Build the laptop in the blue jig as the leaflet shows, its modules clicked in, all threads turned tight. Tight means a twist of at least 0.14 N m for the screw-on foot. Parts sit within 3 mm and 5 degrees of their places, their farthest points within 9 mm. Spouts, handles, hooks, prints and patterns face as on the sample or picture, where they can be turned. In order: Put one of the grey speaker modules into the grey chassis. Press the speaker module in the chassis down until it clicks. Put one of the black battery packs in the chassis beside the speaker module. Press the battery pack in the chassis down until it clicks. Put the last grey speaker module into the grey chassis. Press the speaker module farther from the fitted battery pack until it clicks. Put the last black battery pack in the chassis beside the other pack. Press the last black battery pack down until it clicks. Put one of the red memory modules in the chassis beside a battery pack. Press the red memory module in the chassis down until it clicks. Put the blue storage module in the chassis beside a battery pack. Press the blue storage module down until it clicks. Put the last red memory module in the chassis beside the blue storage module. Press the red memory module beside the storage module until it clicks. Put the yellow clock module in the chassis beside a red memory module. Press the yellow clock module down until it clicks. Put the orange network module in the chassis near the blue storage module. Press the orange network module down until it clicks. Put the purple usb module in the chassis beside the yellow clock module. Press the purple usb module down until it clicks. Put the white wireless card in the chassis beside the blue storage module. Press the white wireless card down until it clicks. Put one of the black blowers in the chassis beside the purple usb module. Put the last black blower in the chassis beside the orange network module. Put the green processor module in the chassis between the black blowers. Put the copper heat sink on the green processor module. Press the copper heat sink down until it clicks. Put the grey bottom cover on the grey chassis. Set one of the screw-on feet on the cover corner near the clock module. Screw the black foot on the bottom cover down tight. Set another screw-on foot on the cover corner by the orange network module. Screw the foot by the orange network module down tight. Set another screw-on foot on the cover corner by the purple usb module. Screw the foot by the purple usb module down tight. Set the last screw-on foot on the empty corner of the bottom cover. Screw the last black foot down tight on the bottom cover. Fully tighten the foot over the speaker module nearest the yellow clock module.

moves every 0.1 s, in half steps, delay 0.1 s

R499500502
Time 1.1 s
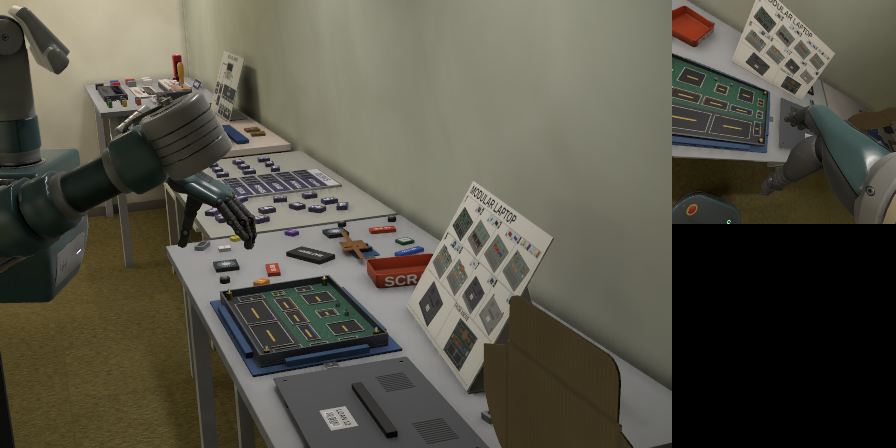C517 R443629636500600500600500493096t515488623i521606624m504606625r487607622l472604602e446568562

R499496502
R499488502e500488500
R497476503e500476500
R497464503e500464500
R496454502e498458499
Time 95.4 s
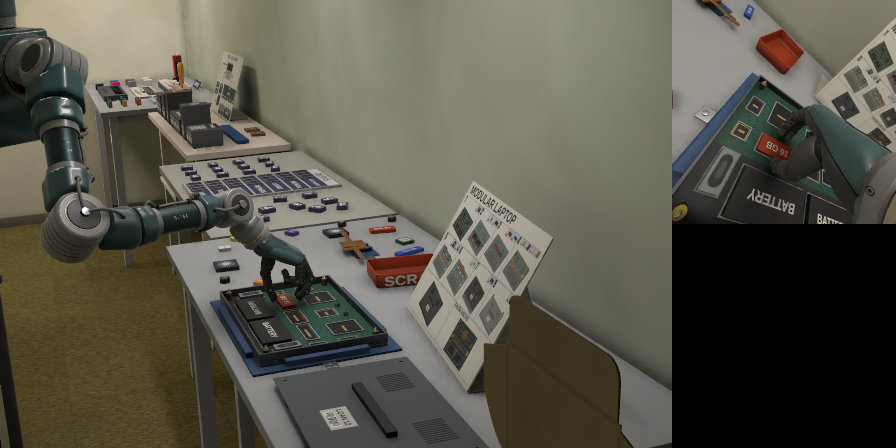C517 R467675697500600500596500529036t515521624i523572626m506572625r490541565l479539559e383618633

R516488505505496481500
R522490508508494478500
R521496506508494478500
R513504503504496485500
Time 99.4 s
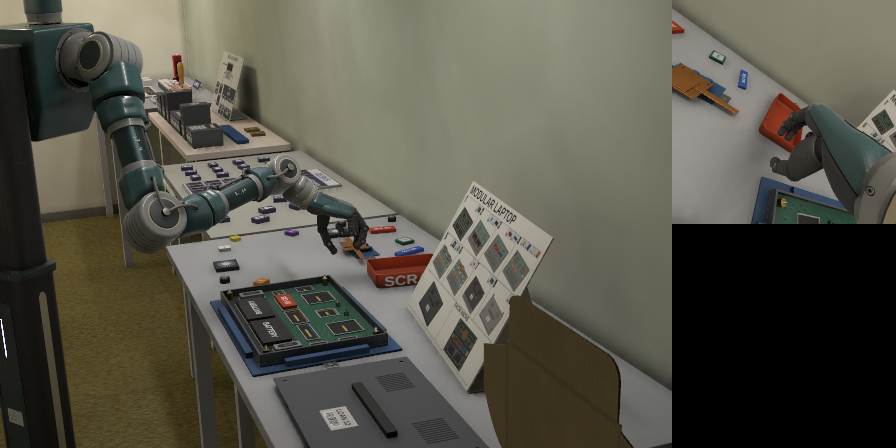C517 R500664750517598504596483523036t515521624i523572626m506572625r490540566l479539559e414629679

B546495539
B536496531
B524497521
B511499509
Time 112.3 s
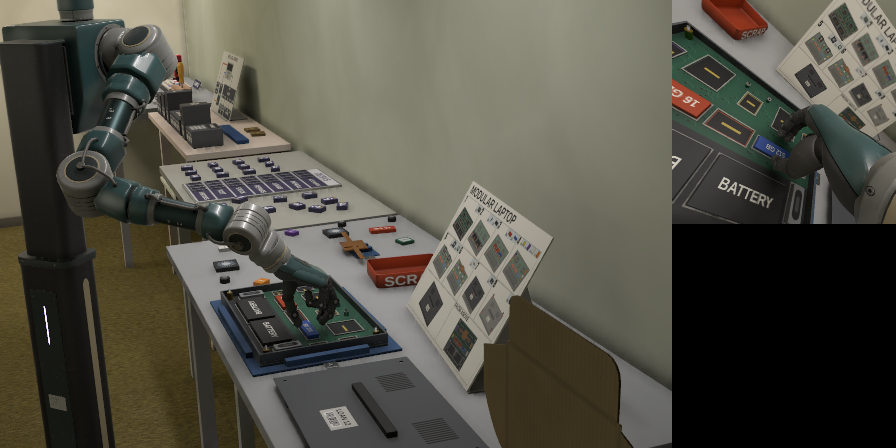C517 R483673660506600502594493532029t516525624i523569625m507568625r490541563l478540555e380610672

R518498507506498479500r500500502l501500502
R513504506504498485500r500500502
R505510504l500500502
R500514503l500500502
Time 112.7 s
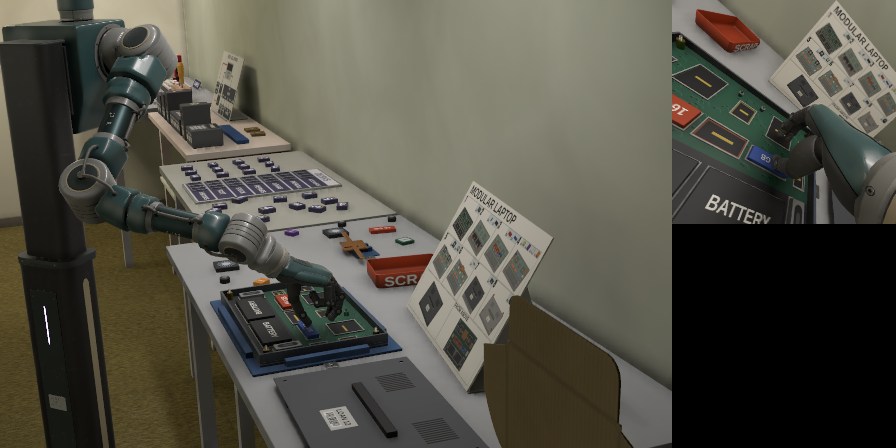C517 R486674661517598506593482533029t516525624i523569625m507568625r490541566l479540557e380614676

R497520503t499500500
R499526504
R499532504t498498501l500500501
R502534504
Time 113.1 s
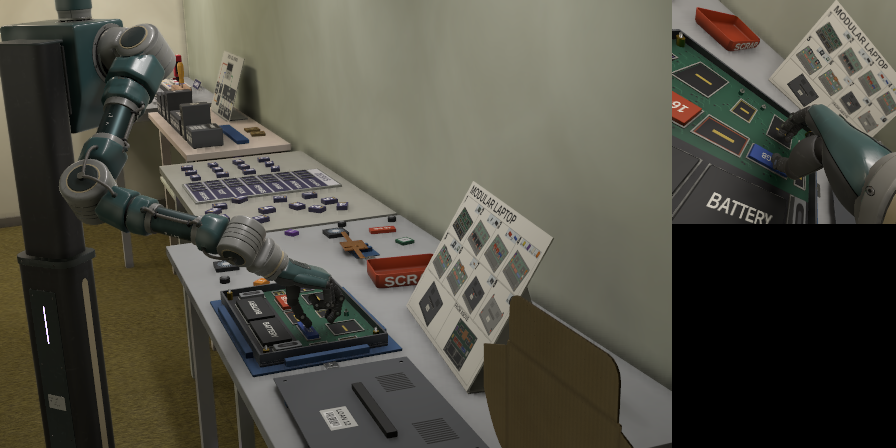C517 R485674661517598506593483532026t517528623i523569625m507568625r490541566l478540559e381614676

Rt497496502
R503536505t497495502
Rt496494502
Rt496493502
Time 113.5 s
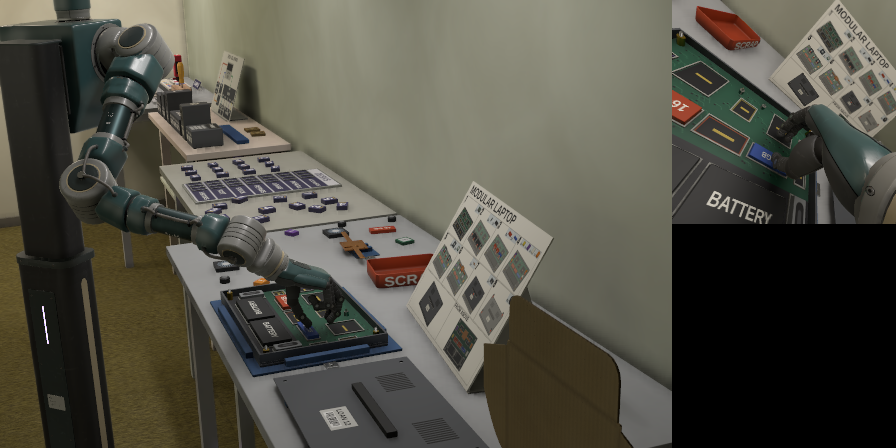C517 R485674661516599505593483533026t517528623i523569625m507568625r490541566l478540559e382614675

hold
Rt495492502
R501530506
R501522506
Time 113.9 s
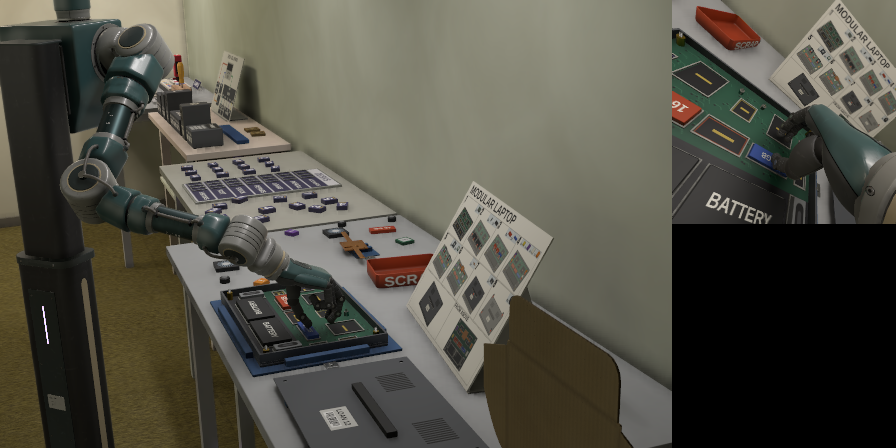C517 R485674661515599505593484533027t516527623i523569625m507568625r490541566l478540559e382613675

R502512504t495492502
R500500503t495492502
R499490504t495485501i500506500m500507500
R496480505t496484501i500507500m500508500
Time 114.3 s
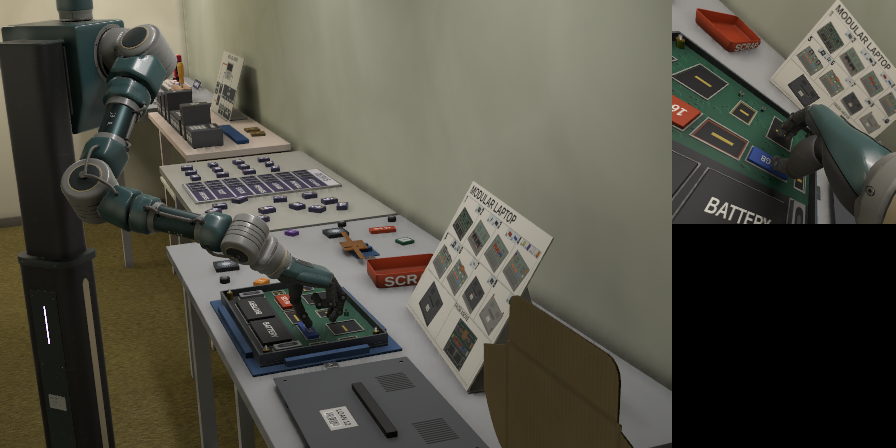C517 R486674662515599506593484533035t513520625i523570625m507570625r490541566l478540559e381613675

R496470520500490497500t498487500
R499462546500474497500t503501499
R503466572500460500500t504507499
R507476587500450500500
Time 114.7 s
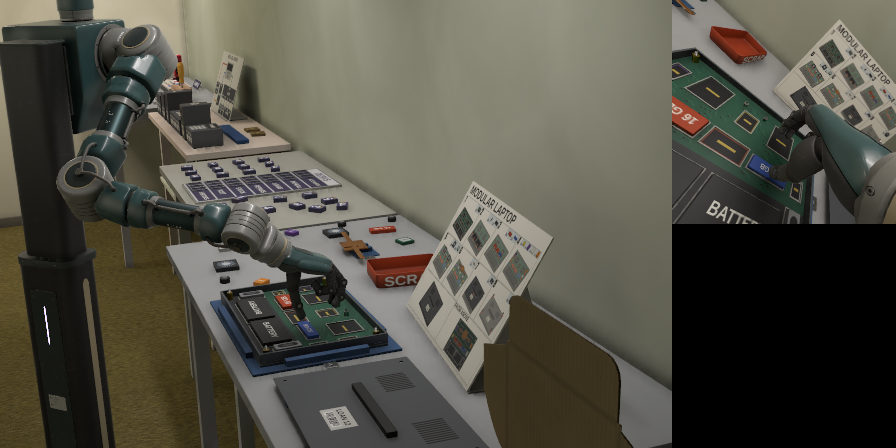C517 R486667669515598508587483546048t513513625i523576625m507576625r490541566l478540559e380611673

R506486595500446500500t502504499
R505492596500446500500t501502500
R505494596502446501500
R505496596502446501500
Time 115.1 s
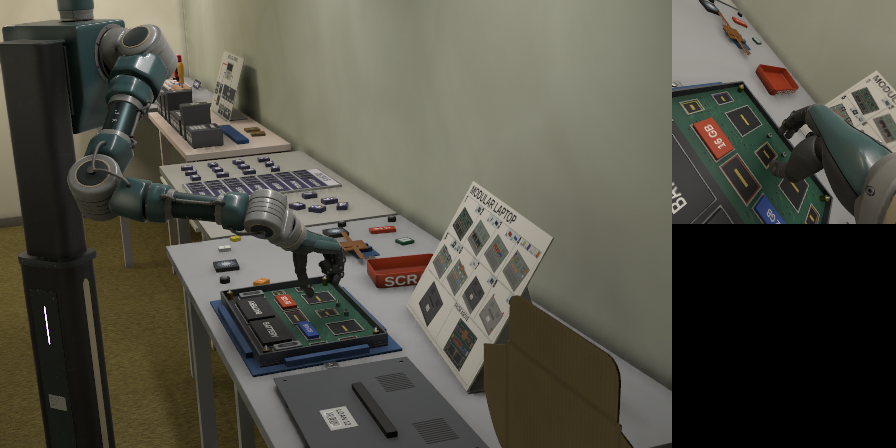C517 R486665688511599513564483575044t515517624i523576625m507576625r490541566l478540559e387611671

R506496597501446498500
R506496597501446498500
R506496592500450500500
R504496581502456501500
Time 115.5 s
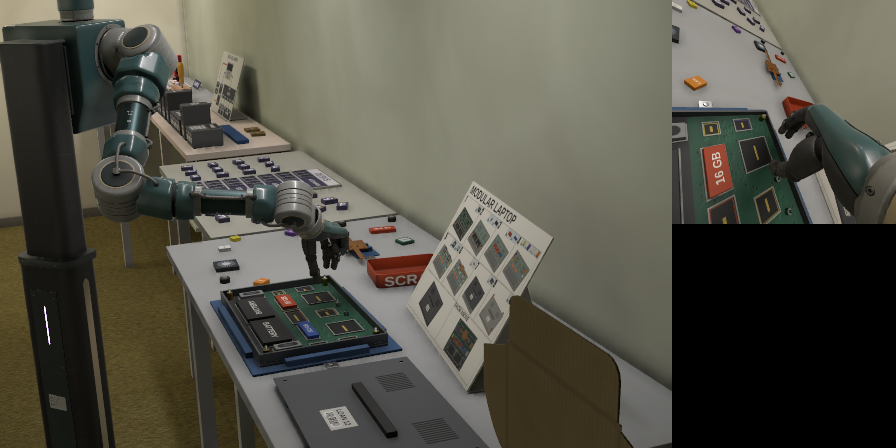C517 R487665707506598516532483593044t515517625i523576625m507576625r490541566l478540559e398611671

R503496564500470500500
R500498544500484500500
R498498524
R498500512
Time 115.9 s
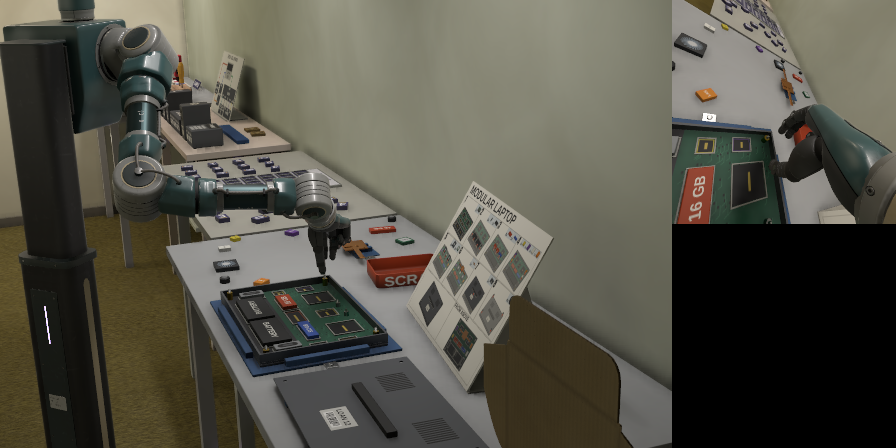C517 R487664716503599517518483597044t515517625i523576625m507576625r490541566l478540559e404612671

hold
hold
hold
B499499501
B497494506
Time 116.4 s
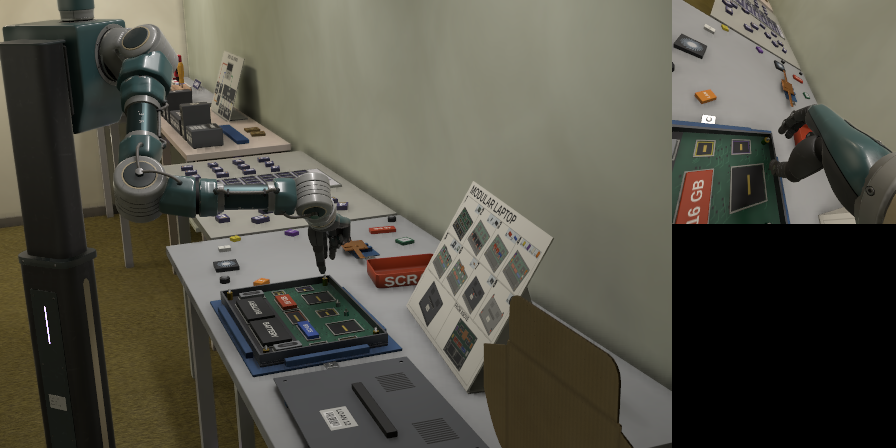C517 R487664716504598517518483597044t515517625i523576625m507576625r490541566l478540559e404612671

B493484516
B489471527
B485461536
B484457540
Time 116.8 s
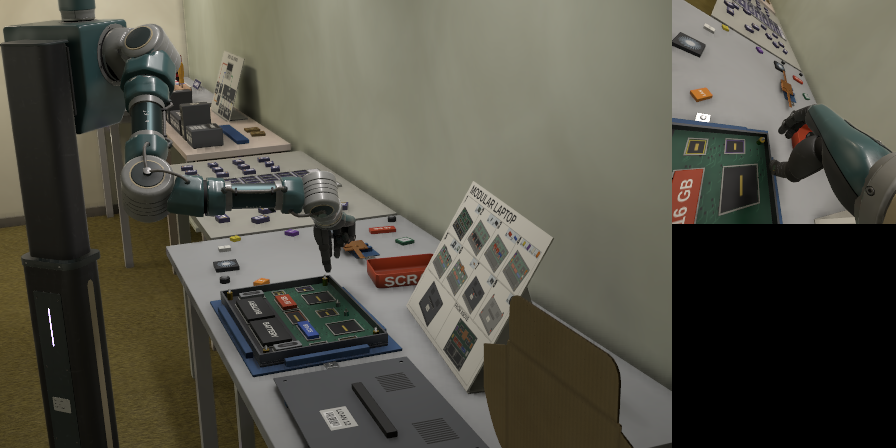C517 R493664717503598517513483598044t515517625i523576625m507576625r490541566l478540559e416612667

B484458540
B486463535
B489472527
B494485515
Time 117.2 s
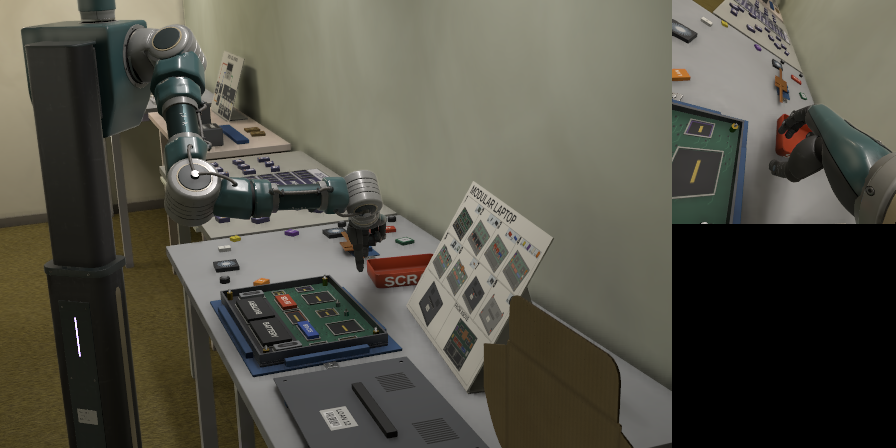C517 R508665719501598517503483598044t515517625i523576625m507576625r490541566l478540559e434612662

hold
hold
hold
hold
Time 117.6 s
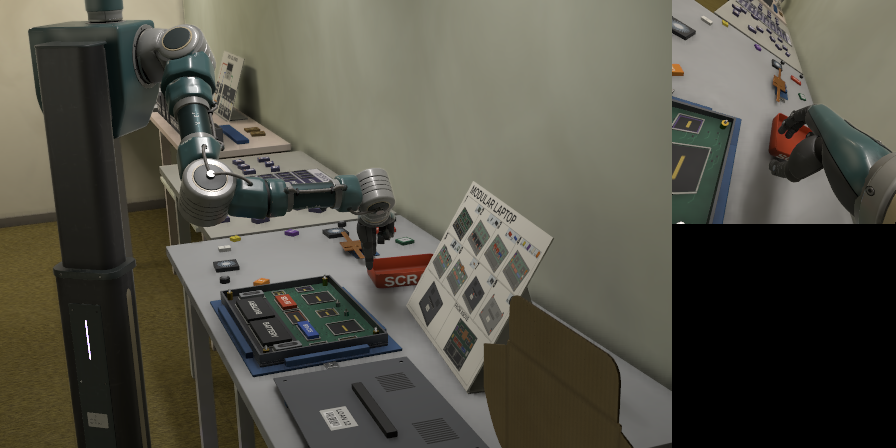C517 R509664720501599517501483598044t515517625i523576625m507576625r490541566l478540559e435612661

hold
hold
hold
hold
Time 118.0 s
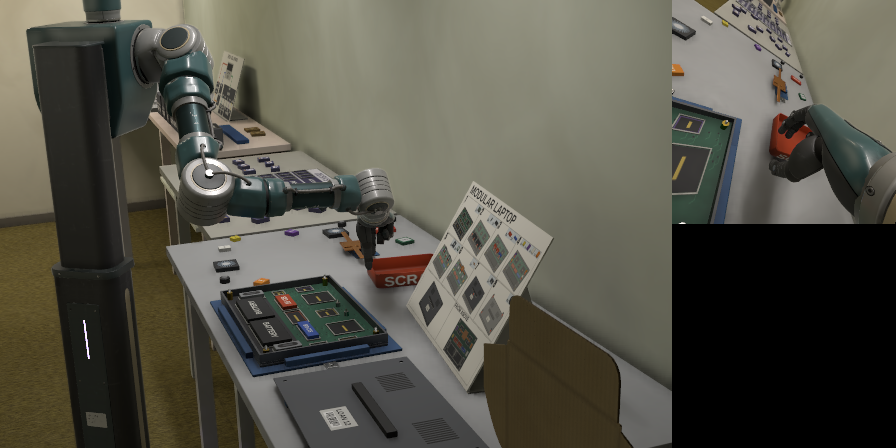C517 R510664720500598517501483598044t515517625i523576625m507576625r490541566l478540559e435612662

hold
hold
R500500513
R502500530
R505500558497496500500
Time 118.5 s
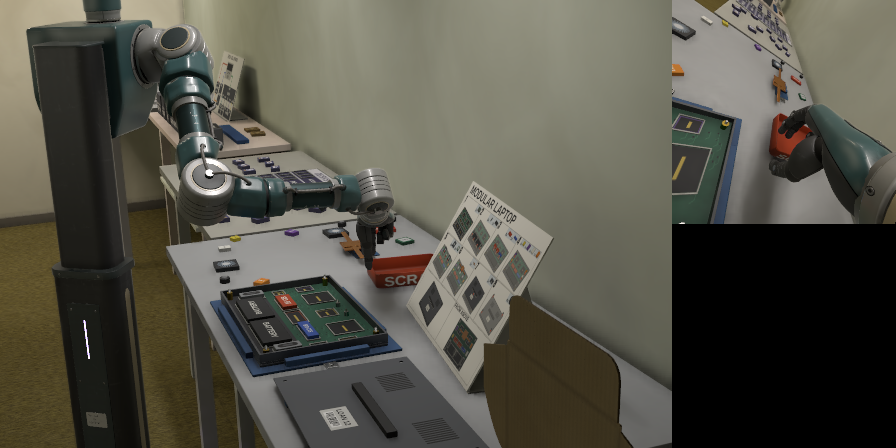C517 R510664721501598517502483598044t515517625i523576625m507576625r490541566l478540559e436613662

R509500582494494501500
R511502601493492499500
R512502612493490499500
R512500615493490499500
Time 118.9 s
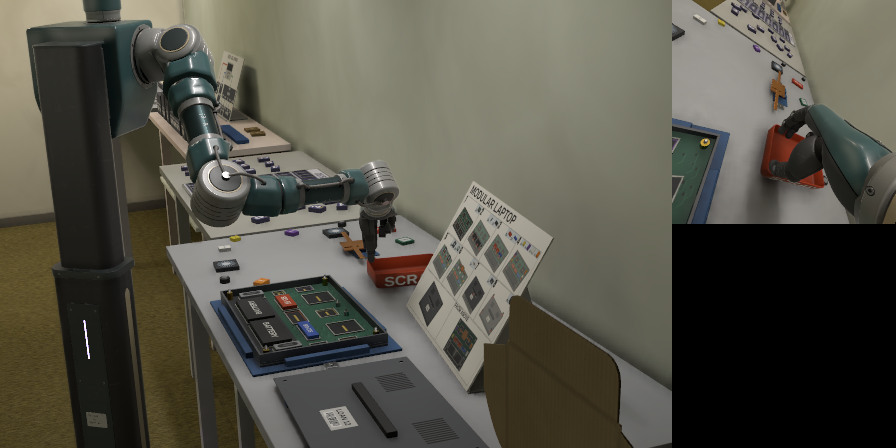C517 R511665737500599514497486599044t515517625i523576625m507576625r490541566l478540559e446615668

R512500615490490500500
R510502616490490500500
R511502617493490499500
R510500616493490499500
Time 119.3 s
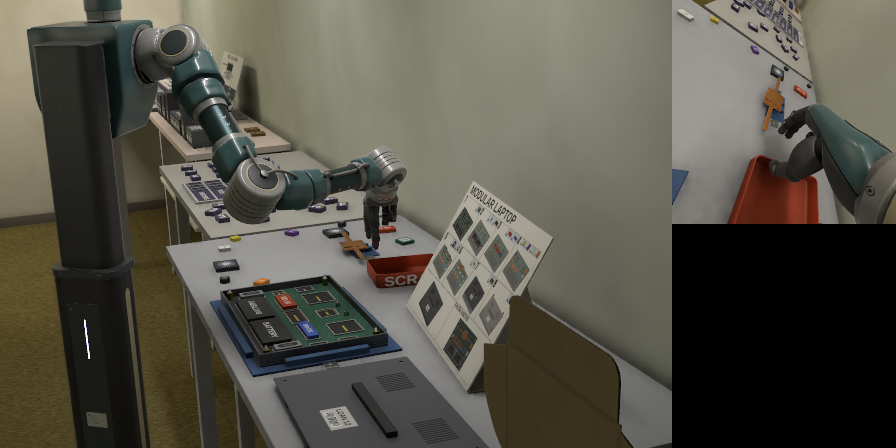C517 R514665760499600507490493599044t515517625i523576625m507576625r490541566l478540559e461617679

R510500616493490499500
R510500616493490499500
R510500616494492498500
R508500614497494497500
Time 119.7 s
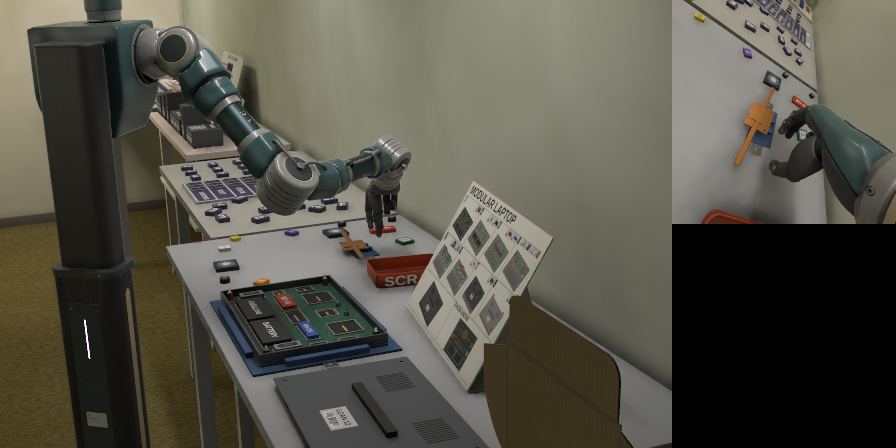C517 R516666783499600501483499599044t515517625i523576625m507576625r490541566l478540559e475616697

R506500613498496499500
R508500612
R508500612
R508504612
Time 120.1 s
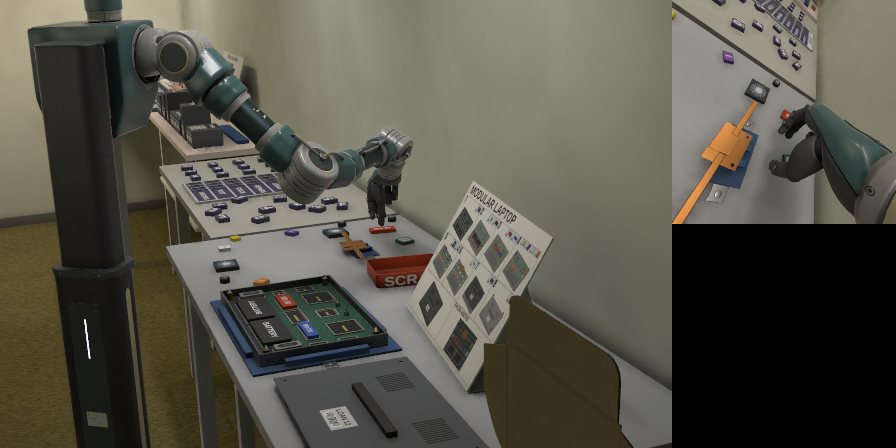C517 R518666805500600499481501598044t515517625i523576625m507576625r490541566l478540559e481617718

R506506607
R504514591
R502520571
R500522541
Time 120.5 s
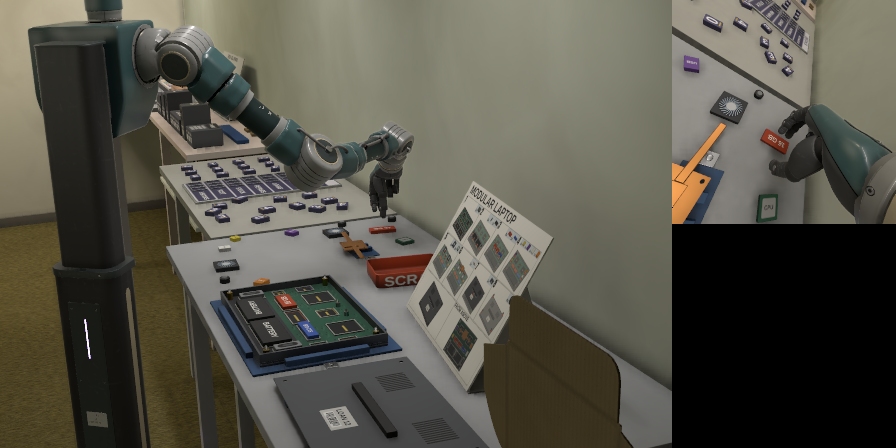C517 R520669826499600499482501598044t515517625i523576625m507576625r490541566l478540559e481616738

R498518519
R497512503
hold
hold
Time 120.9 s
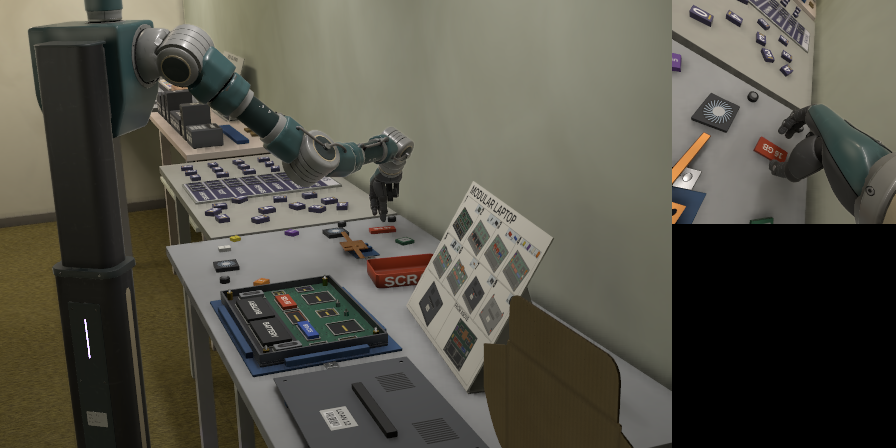C517 R521673830500600500482500598044t515517625i523576625m507576625r490541566l478540559e480616741

hold
hold
hold
R495498496
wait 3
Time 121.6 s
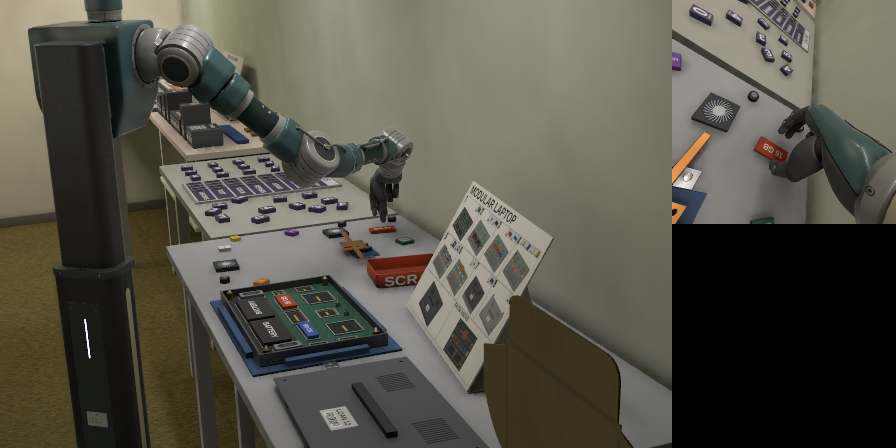C517 R521673830500600500482500598044t515517625i523576625m507576625r490541566l478540559e480616741

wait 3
R500506500
R502514501
R502528501
R502534501t500503500i500498500m500497500
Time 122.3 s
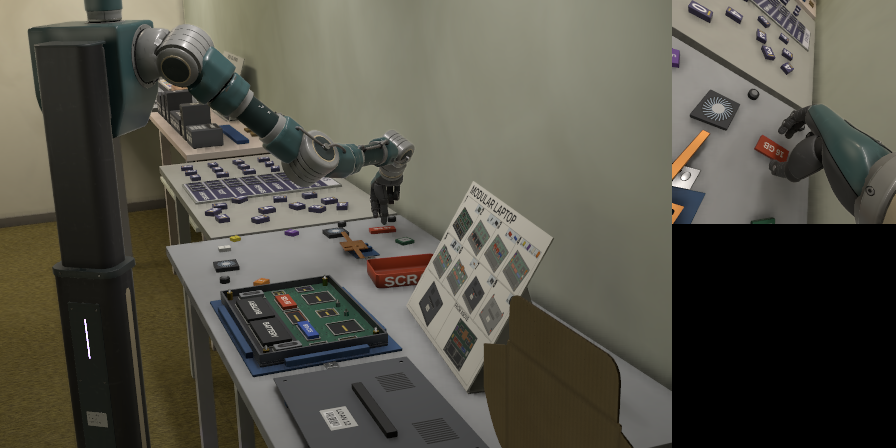C517 R521676830500600500482500598044t515517625i523576625m507576625r490541566l478540559e479616743

R500534500t500505500i500495500m500495500
R497526500t500505500
R497514497t500505500i500496500m500495500
R497504497t500505500i500496500m500495500
